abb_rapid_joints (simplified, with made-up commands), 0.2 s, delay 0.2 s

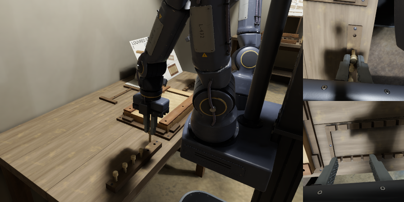R joints -21 11 -53 119 -12 44 -23, 324 -378 964, 0 0 -100, 0 -100 0, 60. L joints 18 5 12 146 -41 34 -61, 241 245 921, 0 1 -100, -100 0 0, 13. Torso joints 540. Base. Camera -97 773 1338, 48 -76 -44, -84 -55 2
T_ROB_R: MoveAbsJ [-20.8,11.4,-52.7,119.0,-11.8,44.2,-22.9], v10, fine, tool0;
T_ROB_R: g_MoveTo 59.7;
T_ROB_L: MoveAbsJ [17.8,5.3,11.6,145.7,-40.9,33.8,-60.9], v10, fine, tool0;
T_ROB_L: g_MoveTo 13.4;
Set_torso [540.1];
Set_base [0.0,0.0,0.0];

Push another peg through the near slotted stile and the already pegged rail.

T_ROB_R: MoveAbsJ [-20.7,11.4,-52.7,119.0,-11.8,44.1,-22.9], v10, fine, tool0;
T_ROB_L: MoveAbsJ [0.4,11.2,23.7,143.0,-36.0,41.4,-36.4], v400, fine, tool0;
T_ROB_L: g_MoveTo 0.0;
Set_base [0.0,0.1,0.0];
